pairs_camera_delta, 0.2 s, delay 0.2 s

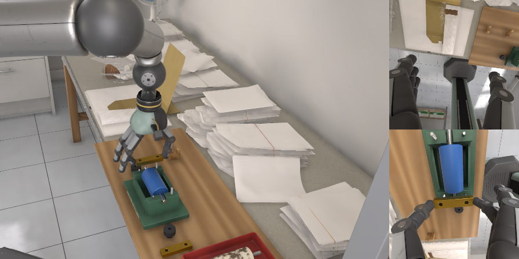R -120 70 1019, -7 85 51, -91 16 -39, 69, tips 0 -45 145, 23 77 145, 0 41 147, -23 79 144. L -243 -291 1206, -7 85 53, 48 49 -73, 126, tips 0 76 145, 23 -74 147, 0 -74 147, -23 -74 147. Base. Camera 726, 6 -85 -53

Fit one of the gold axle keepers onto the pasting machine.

R: position x=-3 y=+4 z=+3 grip=-15 thumb thumb_x=+0 thumb_y=+12 thumb_z=-1 index index_x=+0 index_y=+0 index_z=+0 middle middle_x=+0 middle_y=-18 middle_z=-3 ring ring_x=+0 ring_y=+0 ring_z=+0 | L: position x=+0 y=+0 z=+0 | base forward=+0 left=+0 turn_left=+0.0
